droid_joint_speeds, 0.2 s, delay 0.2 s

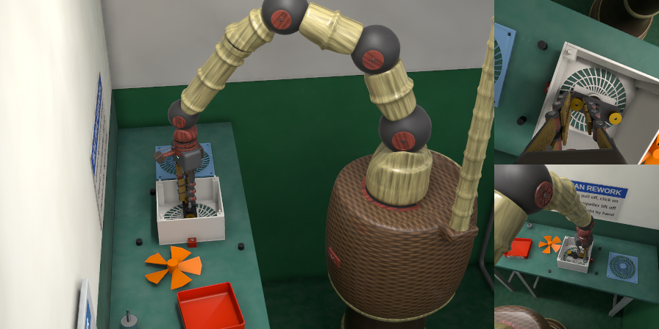R joints 36 25 35 86 0 34 136, 499 -334 61, 0 0 -100, -14 99 0, 22. Torso joints 250. Base. Camera 962 1227 1344, -31 -75 -59, -92 38 0

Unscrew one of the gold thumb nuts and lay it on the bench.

[0.00, -0.01, 0.00, 0.00, 0.01, -0.01, -2.07, 0.87, 0.000, 0.000, 0.000, 0.00]
